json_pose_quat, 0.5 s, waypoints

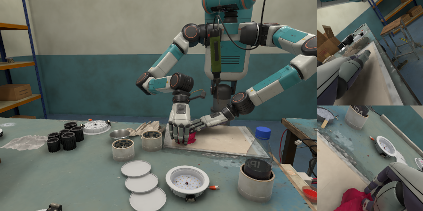R 496 -219 801, -7 0 -100, 100 -1 -7, 3, tips 15 39 121, 21 63 123, 4 50 122, -13 51 119, -28 53 107. L 362 -135 750, -2 -24 -97, -11 97 -23, 26, tips 56 -104 74, 26 -140 93, 4 -150 97, -18 -142 92, -40 -120 81. Camera 1183 -225 1148, -95 -12 -30, -13 99 -1
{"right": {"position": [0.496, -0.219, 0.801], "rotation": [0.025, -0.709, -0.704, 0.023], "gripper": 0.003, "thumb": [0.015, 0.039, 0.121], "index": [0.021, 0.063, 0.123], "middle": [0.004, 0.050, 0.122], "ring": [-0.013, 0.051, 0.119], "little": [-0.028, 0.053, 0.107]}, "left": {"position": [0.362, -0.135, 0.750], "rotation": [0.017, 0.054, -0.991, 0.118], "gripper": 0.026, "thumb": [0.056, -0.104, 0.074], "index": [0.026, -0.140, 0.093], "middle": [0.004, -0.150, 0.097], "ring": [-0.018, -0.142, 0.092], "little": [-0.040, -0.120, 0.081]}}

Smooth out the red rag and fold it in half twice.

{"right": {"position": [0.496, -0.221, 0.798], "rotation": [0.025, -0.709, -0.704, 0.024], "gripper": 0.000, "thumb": [0.018, 0.061, 0.111], "index": [0.020, 0.051, 0.120], "middle": [0.005, 0.045, 0.120], "ring": [-0.013, 0.052, 0.119], "little": [-0.028, 0.054, 0.107]}, "left": {"position": [0.361, -0.135, 0.747], "rotation": [0.021, 0.053, -0.993, 0.107], "gripper": 0.011, "middle": [0.003, -0.141, 0.106], "ring": [-0.018, -0.143, 0.092], "little": [-0.040, -0.120, 0.082]}}
